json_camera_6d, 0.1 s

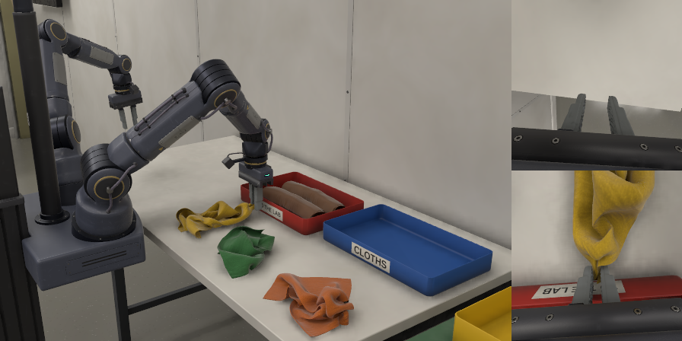R 1 99 1751, 2 94 33, -56 -26 79, 10. L -462 -170 2230, 10 92 38, -83 29 -49, 30. Base. Camera 1504, -2 -94 -33
{"right": {"position": [0.001, 0.099, 1.751], "rotation": [-0.829, 0.198, -0.523, -0.558, -0.264, 0.786], "gripper": 0.010}, "left": {"position": [-0.462, -0.170, 2.230], "rotation": [0.555, 0.266, -0.788, -0.826, 0.286, -0.486], "gripper": 0.030}, "base": [0.000, 0.000, 0.000]}

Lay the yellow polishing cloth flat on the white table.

{"right": {"position": [-0.005, 0.082, 1.741], "rotation": [-0.851, 0.186, -0.492, -0.525, -0.271, 0.807], "gripper": 0.005}, "left": {"position": [-0.462, -0.170, 2.229], "rotation": [0.555, 0.265, -0.788, -0.826, 0.286, -0.486], "gripper": 0.030}, "base": [0.000, 0.000, 0.000]}
